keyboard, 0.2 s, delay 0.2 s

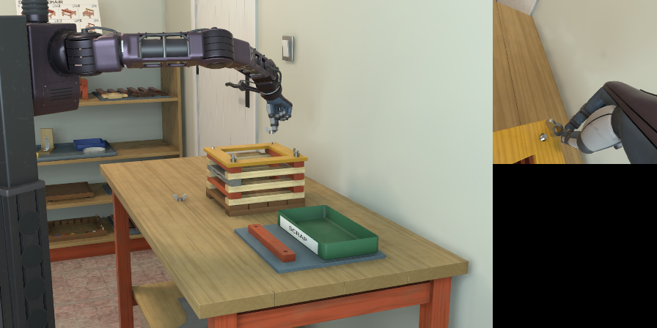R 87 344 1972, 0 100 0, 51 0 86, 0, tips 12 31 105, 14 43 105, 5 37 56, -9 35 50, -18 34 45. Base. Camera 544, 0 23 97, 100 1 0

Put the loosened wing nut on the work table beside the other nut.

> a14 r12 s4 q2
